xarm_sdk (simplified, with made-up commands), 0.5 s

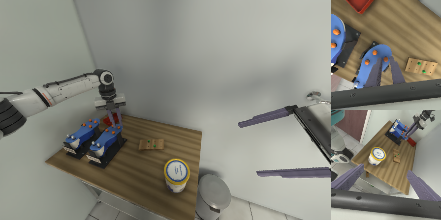R 424 -170 271, 8 78 -62, 91 20 36, 128. L 552 387 133, 0 0 -100, 58 -82 0, 23. Base. Camera 156 21 539, 81 20 -55, 24 -97 0
right.set_servo_cartesian([423.9, -169.9, 271.5, 149.8, -43.8, 124.1])
right.set_gripper_position(850)
left.set_servo_cartesian([552.0, 387.3, 133.4, -180.0, -0.1, 35.2])
left.set_gripper_position(151)
base.move(0.0, 0.0, 0.0)

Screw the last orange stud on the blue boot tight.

right.set_servo_cartesian([423.8, -170.1, 271.1, 149.8, -43.8, 124.1])
left.set_servo_cartesian([523.4, 379.2, 191.5, -185.5, -12.7, 39.9])
base.move(-0.2, 0.0, 0.0)
